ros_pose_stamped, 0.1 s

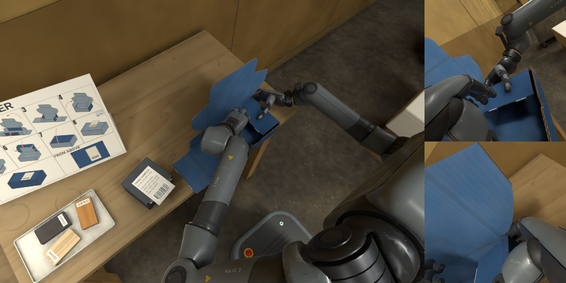R 542 -103 864, 2 97 -25, 97 -8 -23, 96, tips 17 -9 122, 28 98 126, 6 107 125, -18 107 121. L 479 13 901, 8 -27 -96, -40 87 -28, 96, tips 17 13 122, 29 -106 123, 6 -107 125, -18 -107 121. Base. Camera 199 406 1694, 34 -33 -88, -62 -78 5
right_pose: {position: {x: 0.5419, y: -0.1033, z: 0.8643}, orientation: {x: -0.628, y: -0.479, z: -0.383, w: 0.479}}
right_gripper: {position: 0.0956}
right_thumb: {thumb_x: 0.0173, thumb_y: -0.0093, thumb_z: 0.1222}
right_index: {index_x: 0.0283, index_y: 0.0983, index_z: 0.1257}
right_middle: {middle_x: 0.0056, middle_y: 0.1073, middle_z: 0.1247}
right_ring: {ring_x: -0.0180, ring_y: 0.1068, ring_z: 0.1212}
left_pose: {position: {x: 0.4792, y: 0.0125, z: 0.9013}, orientation: {x: -0.207, y: 0.968, z: -0.140, w: 0.013}}
left_gripper: {position: 0.0960}
left_thumb: {thumb_x: 0.0170, thumb_y: 0.0128, thumb_z: 0.1218}
left_index: {index_x: 0.0291, index_y: -0.1061, index_z: 0.1234}
left_middle: {middle_x: 0.0056, middle_y: -0.1070, middle_z: 0.1246}
left_ring: {ring_x: -0.0180, ring_y: -0.1070, ring_z: 0.1213}
base: {forward: 0.0000, left: 0.0000, turn_left: 0.000}

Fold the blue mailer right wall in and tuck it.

right_pose: {position: {x: 0.5417, y: -0.1039, z: 0.8631}, orientation: {x: -0.627, y: -0.480, z: -0.385, w: 0.478}}
right_gripper: {position: 0.0927}
right_thumb: {thumb_x: 0.0139, thumb_y: -0.0079, thumb_z: 0.1223}
right_index: {index_x: 0.0284, index_y: 0.0959, index_z: 0.1260}
right_middle: {middle_x: 0.0056, middle_y: 0.1079, middle_z: 0.1250}
right_ring: {ring_x: -0.0175, ring_y: 0.1062, ring_z: 0.1214}
left_pose: {position: {x: 0.4926, y: 0.0129, z: 0.8919}, orientation: {x: -0.144, y: 0.967, z: -0.211, w: 0.017}}
left_thumb: {thumb_x: 0.0168, thumb_y: 0.0122, thumb_z: 0.1223}
left_index: {index_x: 0.0290, index_y: -0.1062, index_z: 0.1236}
left_middle: {middle_x: 0.0056, middle_y: -0.1071, middle_z: 0.1246}
left_ring: {ring_x: -0.0176, ring_y: -0.1074, ring_z: 0.1215}
